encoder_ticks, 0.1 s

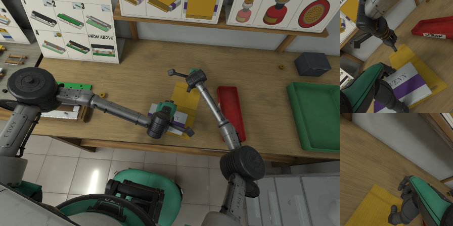R joints 70 25 -68 68 38 -62 48, 675 -127 31, 0 1 -100, 100 -5 0, 27, tips 16 18 107, 17 77 108, 6 43 75, -9 40 66, -22 39 59. L joints 96 14 -105 107 47 -79 99, 452 -70 65, 1 1 -100, -100 6 -1, 96, tips 14 11 123, 21 -101 126, 4 -98 125, -12 -98 122, -27 -97 106. Torso joints 255. Base. Camera 202 -108 714, 39 6 -92, 24 -97 4
2844,2333,1276,2819,2481,1338,2593,27,16,18,107,17,77,108,6,43,75,-9,40,66,-22,39,59,3144,2211,848,3262,2579,1150,3170,96,14,11,123,21,-101,126,4,-98,125,-12,-98,122,-27,-97,106,255,0,0,2048

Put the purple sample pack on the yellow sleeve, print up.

2844,2335,1278,2820,2483,1338,2592,27,17,18,106,17,77,108,6,43,75,-10,40,66,-21,39,60,3137,2143,847,3187,2586,1150,3173,81,15,-16,127,20,-91,128,4,-92,125,-12,-95,122,-27,-97,106,254,0,0,2048
